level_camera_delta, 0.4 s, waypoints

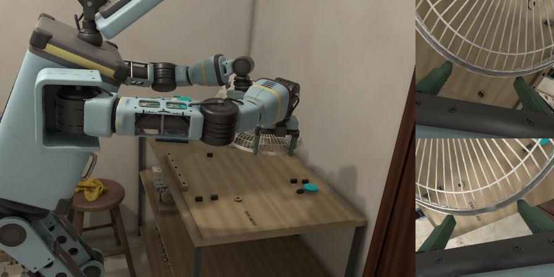R 246 535 1256, -2 99 14, 100 1 8, 104. L 165 535 1518, 6 99 -11, -87 0 -49, 104. Base. Camera 754, 3 37 93, 100 -7 0

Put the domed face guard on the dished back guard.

R499499503501501500499 L501499497499501500499 B502500523
